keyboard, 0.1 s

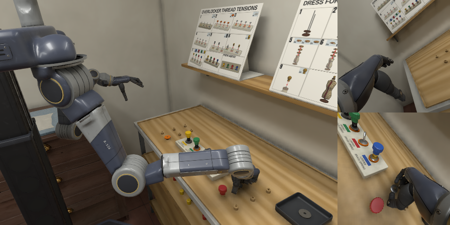R 198 575 604, -5 100 7, 56 -3 83, 18, tips 17 24 107, 17 70 108, 7 44 74, -10 40 66, -21 39 60. L -231 388 1187, 45 87 21, -78 50 -37, 96, tips 15 12 123, 21 -106 124, 4 -106 125, -13 -107 122, -28 -104 102. Base. Camera 589, -3 41 91, 100 8 0

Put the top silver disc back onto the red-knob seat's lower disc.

R> x1 thumb 1 2 0 index 1 -3 0
